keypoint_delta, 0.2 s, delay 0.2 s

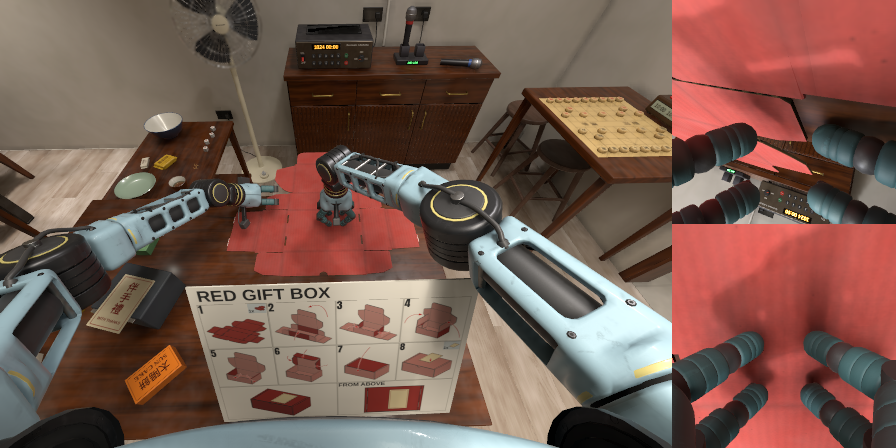R 0 587 470, 0 99 13, -100 0 -3, 22, tips 19 -19 130, 19 19 130, -19 18 131, -19 -18 131. L -209 591 556, 39 70 60, -92 31 23, 26, tips 18 21 109, 19 -21 109, -19 -21 109, -19 21 109. Base. Head 0 53. Camera 607, 0 80 61, 100 0 0

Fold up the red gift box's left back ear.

R501516499478499502522499503t500509498i500487497m500488496r500512496 L501502502496501500504498498t500500501i500500500m500500500r500500500 B500500500 E500500
